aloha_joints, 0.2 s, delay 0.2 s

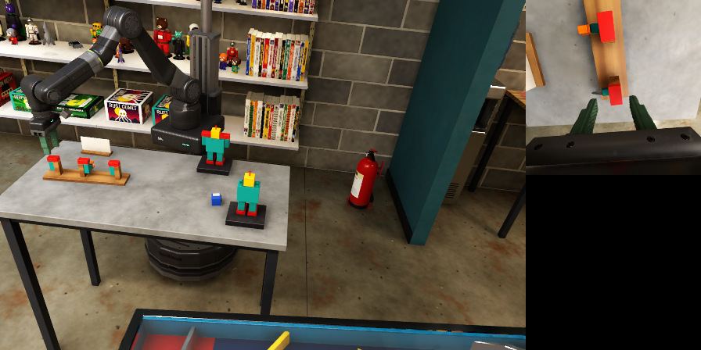R joints 16 50 62 0 68 -121, 630 -233 123, 0 0 -100, 97 26 0, 48. Torso joints 490. Base. Camera 1576 818 852, -81 -22 -54, -31 95 8
[0.283, 0.866, 1.083, 0.002, 1.195, -2.119, 0.44, 0.490, 0.000, 0.000, 0.000]

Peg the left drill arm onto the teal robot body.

[0.281, 0.871, 1.081, 0.002, 1.191, -2.125, 0.44, 0.490, 0.000, 0.000, 0.000]
